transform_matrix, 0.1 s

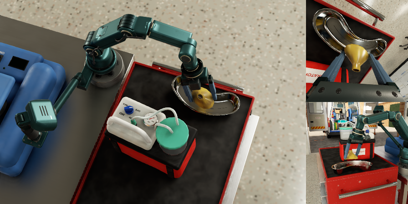R 405 -51 83, 26 -12 -96, 93 30 21, 71. Camera 595 -683 1589, -21 34 -92, 93 35 -8
matrix: -0.263 0.930 0.256 0.405 0.945 0.302 -0.125 -0.051 -0.193 0.209 -0.959 0.083; gripper: 0.071

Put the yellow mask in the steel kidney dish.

matrix: -0.248 0.937 0.247 0.402 0.951 0.284 -0.120 -0.048 -0.183 0.205 -0.962 0.082; gripper: 0.068
